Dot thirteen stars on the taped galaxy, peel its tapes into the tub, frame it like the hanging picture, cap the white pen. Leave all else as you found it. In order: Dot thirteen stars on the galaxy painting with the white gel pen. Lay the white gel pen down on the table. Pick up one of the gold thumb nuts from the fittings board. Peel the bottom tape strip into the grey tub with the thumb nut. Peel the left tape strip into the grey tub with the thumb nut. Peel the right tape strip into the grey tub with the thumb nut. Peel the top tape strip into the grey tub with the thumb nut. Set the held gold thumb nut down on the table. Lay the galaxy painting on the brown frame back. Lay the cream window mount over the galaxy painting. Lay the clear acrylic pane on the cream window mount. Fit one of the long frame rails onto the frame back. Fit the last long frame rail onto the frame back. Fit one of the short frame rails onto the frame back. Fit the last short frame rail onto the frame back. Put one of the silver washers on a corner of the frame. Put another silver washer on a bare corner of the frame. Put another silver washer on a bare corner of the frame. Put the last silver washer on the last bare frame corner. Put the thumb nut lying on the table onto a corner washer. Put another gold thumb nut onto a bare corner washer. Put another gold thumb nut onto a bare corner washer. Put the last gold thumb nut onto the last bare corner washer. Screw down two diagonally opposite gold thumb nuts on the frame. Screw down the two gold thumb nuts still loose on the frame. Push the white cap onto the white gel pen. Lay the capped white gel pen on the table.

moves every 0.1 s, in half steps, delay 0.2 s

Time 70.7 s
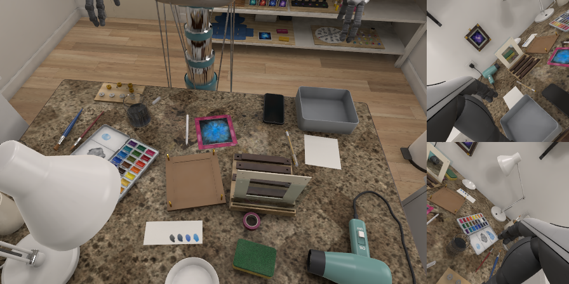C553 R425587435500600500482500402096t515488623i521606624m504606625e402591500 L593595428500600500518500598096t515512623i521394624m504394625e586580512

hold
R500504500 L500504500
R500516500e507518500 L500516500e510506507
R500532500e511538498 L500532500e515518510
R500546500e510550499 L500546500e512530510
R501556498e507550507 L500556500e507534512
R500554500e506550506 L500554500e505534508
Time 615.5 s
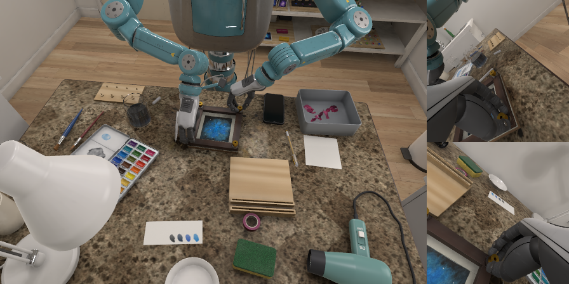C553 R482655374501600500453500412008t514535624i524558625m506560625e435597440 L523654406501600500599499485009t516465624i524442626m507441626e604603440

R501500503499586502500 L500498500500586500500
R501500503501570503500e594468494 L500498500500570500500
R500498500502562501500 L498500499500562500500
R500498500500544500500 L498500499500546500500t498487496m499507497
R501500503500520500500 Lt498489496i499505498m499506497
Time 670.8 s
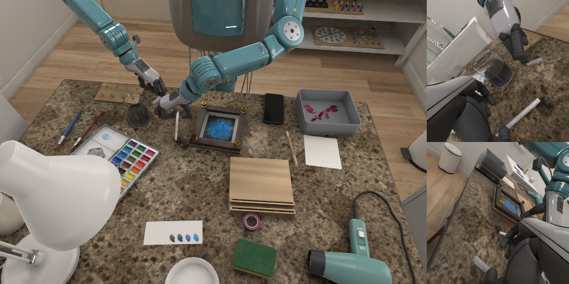C553 R446657425500600500583500445021t517522607i517573608m506544574e378572477 L468657393500600500600500504023t517478607i516424608m506457574e552604430

R502520501t500499500i501496500 L499520502t499503499i500502499
R500520500i500497500 L499520502t499508500i500501500
R500516500t500503500 L500516500t500502500i500503500
R500510500t500501500 L500510500t500498500
R500504500t500504499i501495499m500500498
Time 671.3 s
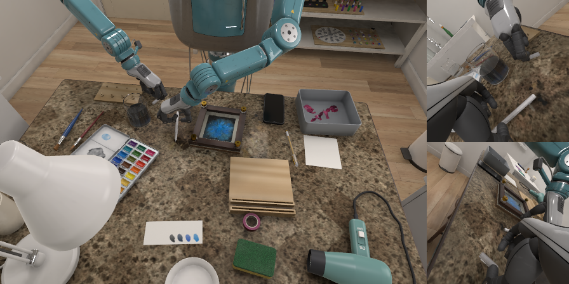C553 R446662425500600500583500445017t517524607i517567607m506543574e379575475 L468662393500600500600500504019t517478606i517432608m506457574e551606431

R500502500t500503500i500499500m500501500 L500502500t500496500i500501500
Rt500504499i500496499m500500499 Lt500499500i500502499
Rt500501500i499502500m500500501 Lt501494498i501507497m500500498
R500504500 L501502498t501498500i500500501m500499500
R502518501501498498500 L501510498t501496499i501503499m500500499
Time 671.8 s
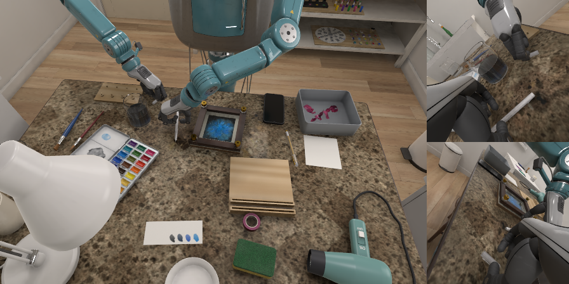C553 R446663425500600500583500445011t517528606i518564607m506544573e379575475 L468662393500600500600500504011t517473606i518437607m506457573e551606431

R503528499i500501501 L498518499t500501501i499497501m500500501
R501524498 L497522501502500501500t500501501m500500501e490496501
R498514499 L499520502i499497501e494492498
R500506500 L500514500e495494497
L500510500e497498498
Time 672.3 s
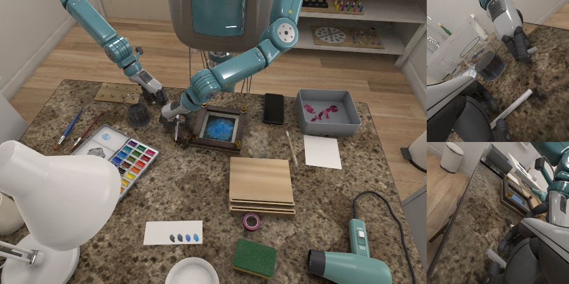C553 R446668425501600500584500446013t517528606i517567608m506544574e380577473 L468667393500600501600500504010t518471606i518436608m506456574e549606432

Le499498497
hold
hold
Rt500504500i500496500 Lt500496500i501504500
Ri500495500 Lt500495500
Rt500504500 L500502500i501505500
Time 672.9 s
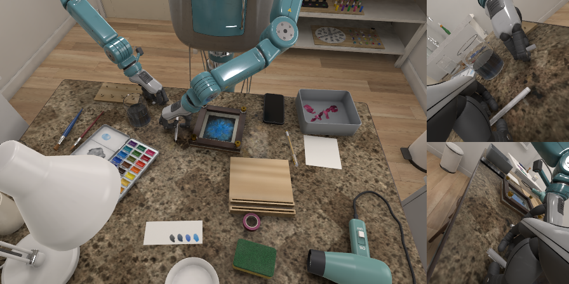C553 R446668425501600500584500446012t517528606i518566608m506544574e380577473 L468668393500600500600500503010t518471606i518435607m506456574e549605431

Ri501495500 Li500505500
Rt500502500i500495500 L500502500
Lt500498500i500504500
Rt500503500i500496500 Lt500498500i501504501
Ri501496500 Lt500497500i500504501
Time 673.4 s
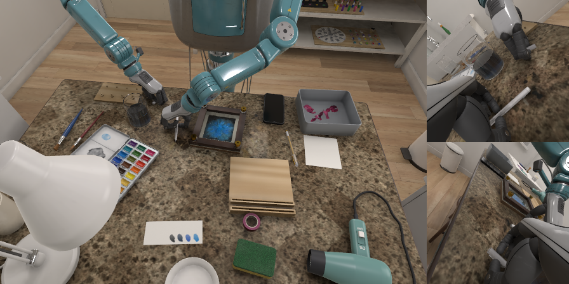C553 R446668425501600500584500446004t517533606i518559607m506544574e380577473 L467668393499600500600500504002t518466606i518442607m506456574e549605431

Rt501499500i500500501 Lt500499500i500500501
Rt501501499i500499499m500500499 Lt500500499i500501499
Rt501502498i500498498m500500497 Lt500498498i500502498m500500497
Rt500503499i500497499
Rt500503499m500500497 Lt501497499i501504499m500500497
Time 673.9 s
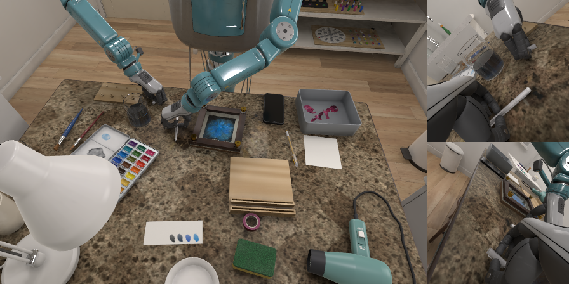C553 R446668425501600500584500446002t518533606i519557607m506544574e380577473 L467668393499600500600501504000t518465606i519444608m506456574e549605431

Rm500500497 Lm500500497
Rt500503499m500500497 Lm500500497
Rt500504499i500497499m500500497 Lt500497499m500500497
Rm500500497 Lm500500497
Lm500500497
